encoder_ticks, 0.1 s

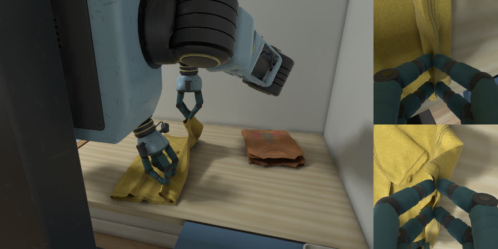R joints 63 26 -68 90 -114 100 -42, 491 -93 154, 0 -1 -100, 17 -99 1, 0, tips 18 -7 132, 19 8 132, -19 4 131, -19 -7 133. L joints 42 19 -88 115 -138 72 -9, 257 -94 52, 0 -40 -92, -20 -90 39, 0, tips 20 4 130, 19 -9 133, -19 -8 132, -19 5 132. Torso joints 756. Base. Camera -339 -333 465, 89 27 -38, 28 -96 -2
2768,2344,1278,3078,746,3181,1569,0,18,-7,132,19,8,132,-19,4,131,-19,-7,133,2526,2267,1046,3360,474,2870,1949,0,20,4,130,19,-9,133,-19,-8,132,-19,5,132,756,0,0,2048

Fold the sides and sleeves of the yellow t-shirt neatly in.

2773,2305,1253,3063,729,3176,1553,0,19,24,109,19,-37,94,-19,-37,95,-19,38,94,2519,2276,1051,3380,468,2887,1983,0,19,-25,110,19,36,94,-19,35,94,-19,-38,93,756,0,0,2048
